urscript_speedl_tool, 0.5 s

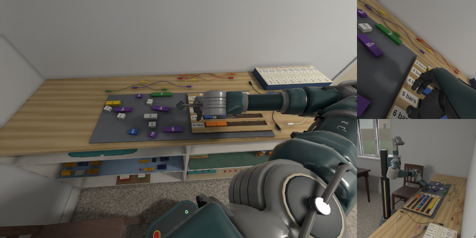R 89 476 395, 0 100 5, -4 -5 100, 32, tips 15 23 124, 24 71 126, 6 70 126, -10 40 66, -21 39 59. Base. Head -32 52. Camera 539, 0 79 61, 100 0 0

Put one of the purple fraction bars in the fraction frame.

speedl(in_tool([0.188, -0.080, 0.008, 0.01, -0.02, 0.03]), a=5)
rq_move(169)
set_thumb([0.000, 0.000, 0.000])
set_index([0.000, 0.000, 0.000])
set_middle([0.000, 0.000, 0.000])
set_ring([0.000, 0.000, 0.000])
set_little([0.000, 0.000, 0.000])
set_base([0.000, 0.000, 0.000])
set_head([0.00, 0.00])
